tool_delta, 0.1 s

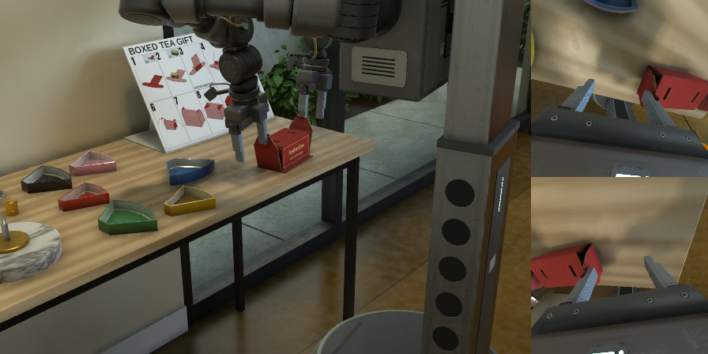R 111 540 1724, -9 99 -13, 54 16 83, 84. L -43 541 1488, 9 99 13, 55 -16 82, 84. Base. Camera 624, -1 38 92, 100 2 0

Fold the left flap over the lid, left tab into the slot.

R500496500499500500501 L500505502500500500500 B500500500
